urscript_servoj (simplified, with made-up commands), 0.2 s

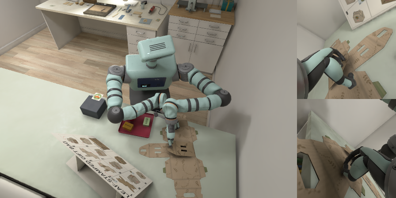R joints 104 24 -82 123 59 -114 136, 453 118 5, 38 17 -91, 83 37 42, 0, tips 15 34 89, 17 43 91, 6 36 58. L joints 107 53 -73 118 96 -108 125, 538 61 37, 0 0 -100, -100 -3 0, 29, tips 13 -11 91, 13 -68 91, 5 -37 62. Torso joints 114. Base. Camera 941 -102 872, -65 7 -76, 8 100 2
right: servoj([1.8206, 0.4250, -1.4311, 2.1475, 1.0379, -1.9838, 2.3717])
right: rq_move(255)
right: set_thumb([0.015, 0.034, 0.089])
right: set_index([0.017, 0.043, 0.091])
right: set_middle([0.006, 0.036, 0.058])
left: servoj([1.8658, 0.9221, -1.2787, 2.0540, 1.6686, -1.8834, 2.1900])
left: rq_move(164)
left: set_thumb([0.013, -0.011, 0.091])
left: set_index([0.013, -0.068, 0.091])
left: set_middle([0.005, -0.037, 0.062])
set_torso([0.114])
set_base([0.000, 0.000, 0.0000])

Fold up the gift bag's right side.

right: servoj([1.8133, 0.4235, -1.4419, 2.1444, 1.0182, -1.9791, 2.3735])
right: set_thumb([0.015, 0.033, 0.089])
right: set_index([0.017, 0.042, 0.090])
right: set_middle([0.005, 0.036, 0.058])
left: servoj([1.9060, 0.8619, -1.2884, 2.0069, 1.6972, -1.9026, 2.2149])
left: rq_move(190)
left: set_thumb([0.014, -0.017, 0.091])
left: set_index([0.013, -0.063, 0.091])
set_base([0.000, 0.000, 0.0004])
